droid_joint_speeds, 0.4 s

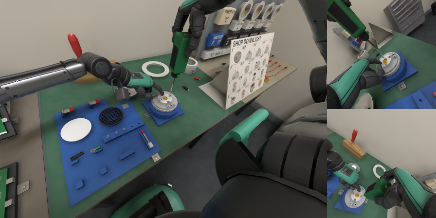R joints 149 88 -96 132 87 -94 50, 419 -306 1047, 1 0 -100, 99 -14 1, 36, tips 15 19 125, 24 70 125, 6 71 125, -10 43 56, -22 42 51. L joints 97 8 -90 86 97 -42 -19, 457 -220 839, 0 -19 -98, 0 98 -19, 0, tips 33 -78 95, 29 -112 120, 5 -40 64, -10 -37 59, -22 -38 55. Torso joints 152. Base. Head -35 39. Camera 175 -49 1185, 46 -45 -77, -56 -82 14

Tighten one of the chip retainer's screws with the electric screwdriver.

[-0.02, 0.03, -0.01, -0.01, -0.01, 0.04, -0.02, 0.78, 0.002, 0.002, -0.001, 0.001, 0.002, 0.001, 0.000, 0.000, 0.000, 0.000, 0.000, 0.000, 0.000, 0.000, 0.000, 0.00, 0.00, 0.00, 0.00, 0.00, 0.00, 0.00, 1.00, 0.000, 0.000, 0.000, 0.000, 0.000, 0.000, 0.000, 0.000, 0.000, 0.000, 0.000, 0.000, 0.000, 0.000, 0.000, 0.000, 0.000, 0.000, 0.000, 0.00, 0.00]
